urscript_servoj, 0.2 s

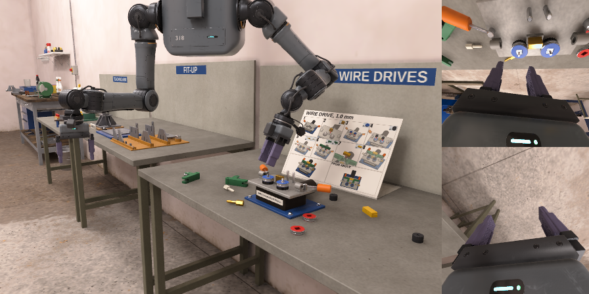R joints -2 0 16 102 10 -98 113, 405 -365 136, 4 1 -100, 65 -76 2, 94. L joints -13 45 -1 108 -71 -28 33, 353 312 148, 21 -35 -91, 85 53 0, 50. Torso joints 633. Base. Camera 1512 434 442, -95 -23 -21, -23 97 -1
servoj([-0.0390, -0.0065, 0.2875, 1.7795, 0.1748, -1.7081, 1.9683]) # right
rq_move(0) # right
servoj([-0.2233, 0.7823, -0.0141, 1.8860, -1.2336, -0.4857, 0.5737]) # left
rq_move(120) # left
set_torso([0.633])
set_base([0.000, 0.000, 0.0000])

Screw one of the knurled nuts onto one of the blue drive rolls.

servoj([-0.0382, -0.0068, 0.2876, 1.7791, 0.1748, -1.7092, 1.9683]) # right
servoj([-0.2226, 0.7825, -0.0146, 1.8858, -1.2341, -0.4868, 0.5739]) # left
set_base([0.028, -0.039, 0.0848])
